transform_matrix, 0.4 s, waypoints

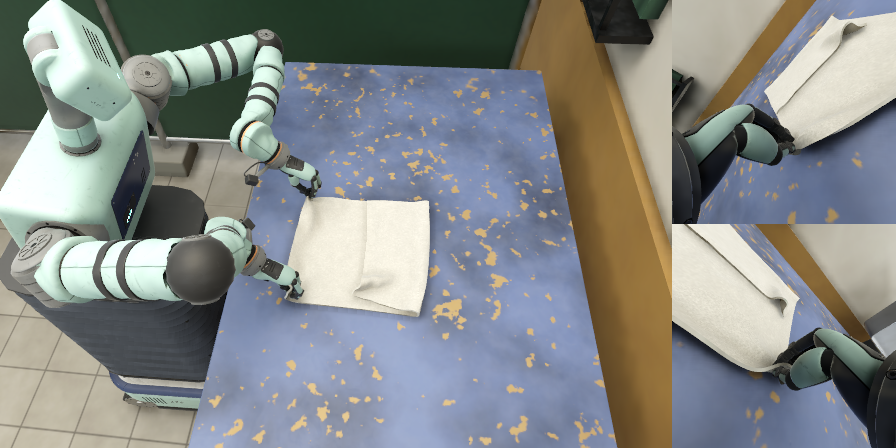R 436 -111 22, 8 -2 -100, 96 -26 8, 0, tips 13 38 102, 18 45 104, 4 50 105. L 452 133 53, 7 0 -100, -100 0 -7, 0, tips 14 -39 102, 18 -47 105, 4 -40 101. Base. Camera 612 -588 979, -8 56 -82, 100 8 -4
right matrix: 0.260 0.963 0.075 0.436 0.966 -0.260 -0.021 -0.111 -0.001 0.078 -0.997 0.022; gripper: 0.000; thumb: 0.013 0.038 0.102; index: 0.018 0.045 0.104; middle: 0.004 0.050 0.105
left matrix: -0.002 -0.998 0.067 0.452 -1.000 0.002 -0.002 0.133 0.002 -0.067 -0.998 0.053; gripper: 0.000; thumb: 0.014 -0.039 0.102; index: 0.018 -0.047 0.105; middle: 0.004 -0.040 0.101
base: 0.000 0.000 0.000

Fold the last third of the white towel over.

right matrix: 0.268 0.960 0.075 0.445 0.963 -0.267 -0.020 -0.111 0.001 0.077 -0.997 0.046; thumb: 0.018 0.067 0.084; index: 0.016 0.024 0.092; middle: 0.004 0.037 0.098
left matrix: -0.010 -0.998 0.059 0.465 -1.000 0.010 -0.003 0.133 0.003 -0.059 -0.998 0.075; thumb: 0.018 -0.069 0.082; index: 0.016 -0.022 0.092; middle: 0.005 -0.036 0.099
